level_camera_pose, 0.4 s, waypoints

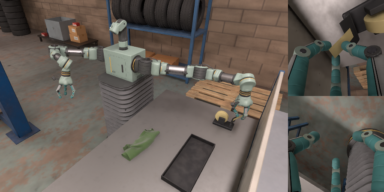R -579 715 1135, -16 96 -22, 57 27 78, 70, tips 0 -43 147, 38 22 147, -37 21 147. L 597 735 904, 10 99 -7, -82 13 56, 22, tips 0 20 146, 16 -9 147, -16 -9 147. Base. Camera 854, -1 54 84, 100 1 0
R355679534484596478557527578070t500500500i500500500m500500500 L649684476510599493418513556022t500500500i500500500m500500500 B500500500

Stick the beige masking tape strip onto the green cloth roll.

L649684476510599493418513556007t500493501i492504500m508505500
